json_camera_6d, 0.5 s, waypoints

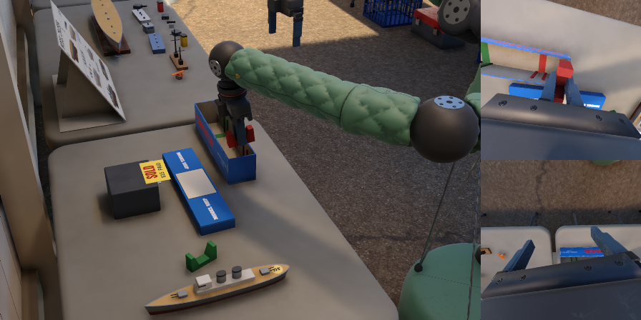R 124 -355 1609, 1 84 55, 51 47 -72, 110. L 0 -55 1386, 13 81 58, 30 52 -80, 19. Camera 836, 0 -84 -55
{"right": {"position": [0.124, -0.355, 1.609], "rotation": [0.861, -0.284, 0.423, 0.509, 0.468, -0.722], "gripper": 0.110}, "left": {"position": [0.000, -0.055, 1.386], "rotation": [0.946, -0.273, 0.172, 0.296, 0.523, -0.799], "gripper": 0.019}}

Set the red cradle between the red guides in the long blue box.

{"right": {"position": [0.124, -0.355, 1.608], "rotation": [0.861, -0.283, 0.423, 0.509, 0.467, -0.723], "gripper": 0.110}, "left": {"position": [-0.017, -0.072, 1.437], "rotation": [0.939, -0.289, 0.186, 0.317, 0.518, -0.794], "gripper": 0.014}}
